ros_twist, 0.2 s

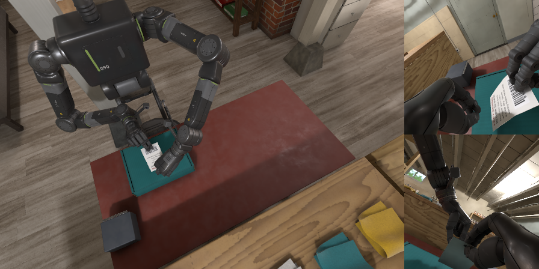R 406 -3 149, 83 19 -52, 53 -3 84, 0, tips 15 41 123, 24 52 124, 7 53 125, -10 43 56, -22 42 51. L 506 18 117, -11 -22 -97, -36 92 -17, 0, tips 16 -41 124, 24 -50 125, 6 -50 125, -10 -41 60, -21 -40 55. Base. Camera 853 83 932, -45 16 -88, 42 91 -5

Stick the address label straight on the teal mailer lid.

right_twist: {linear: {x: -0.001, y: 0.001, z: -0.017}, angular: {x: 0.00, y: 0.00, z: 0.00}}
right_gripper: {position: 0.000}
right_thumb: {thumb_x: 0.000, thumb_y: 0.000, thumb_z: 0.000}
right_index: {index_x: 0.000, index_y: 0.000, index_z: 0.000}
right_middle: {middle_x: 0.000, middle_y: 0.000, middle_z: 0.000}
right_ring: {ring_x: 0.000, ring_y: 0.000, ring_z: 0.000}
right_little: {little_x: 0.000, little_y: 0.000, little_z: 0.000}
left_twist: {linear: {x: 0.000, y: 0.000, z: 0.000}, angular: {x: 0.00, y: 0.00, z: 0.00}}
left_gripper: {position: 0.000}
left_thumb: {thumb_x: 0.000, thumb_y: 0.000, thumb_z: 0.000}
left_index: {index_x: 0.000, index_y: 0.000, index_z: 0.000}
left_middle: {middle_x: 0.000, middle_y: 0.000, middle_z: 0.000}
left_ring: {ring_x: 0.000, ring_y: 0.000, ring_z: 0.000}
left_little: {little_x: 0.000, little_y: 0.000, little_z: 0.000}
cmd_vel: {linear: {x: 0.000, y: 0.000}, angular: {z: 0.00}}
